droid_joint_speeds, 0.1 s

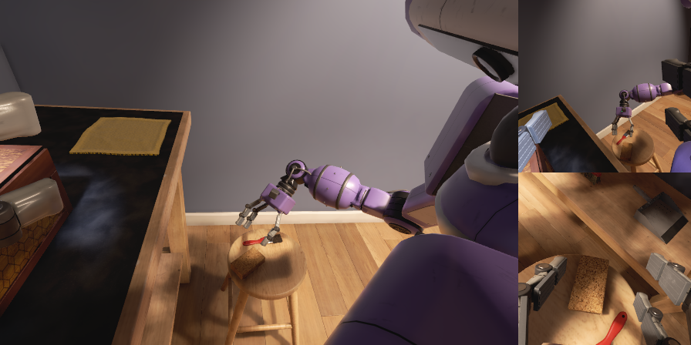R joints 37 41 4 81 -95 80 -85, 539 -241 589, 10 72 -68, 99 -14 0, 92. L joints 24 72 46 117 -33 69 -44, 449 235 1155, 21 -97 -11, -98 -21 1, 128. Torso joints 310. Camera 202 251 1251, 47 -67 -58, -78 -62 9

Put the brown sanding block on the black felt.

[-0.03, -0.09, -0.07, -0.07, -0.05, -0.10, -0.09, 0.38, 0.00, 0.00, 0.00, 0.00, 0.00, 0.00, 0.00, 0.00, 0.000]
